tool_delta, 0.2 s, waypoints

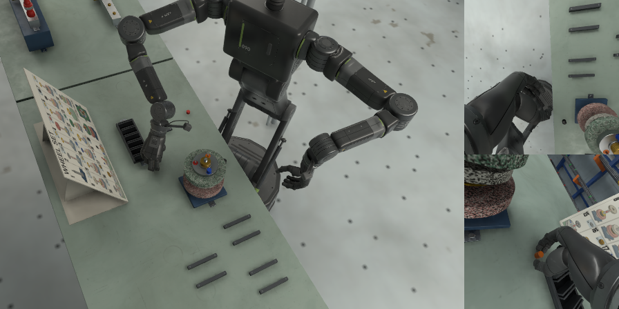R -126 1424 905, 0 100 0, -28 0 -96, 22, tips 15 28 124, 24 64 126, 6 66 125, -10 40 66, -21 39 60. L 315 1247 769, -68 66 32, -56 -75 34, 40, tips 15 -19 124, 21 -74 125, 4 -75 125, -12 -75 122, -28 -77 109. Base. Camera 2294, 9 82 56, 99 -11 0

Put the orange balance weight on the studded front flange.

R500500499500500501492t500504500i500494500m500495500r500500500l500500500 L500500500500500500499t500500500i500501500m500500500r500501500l500500500 B500500500
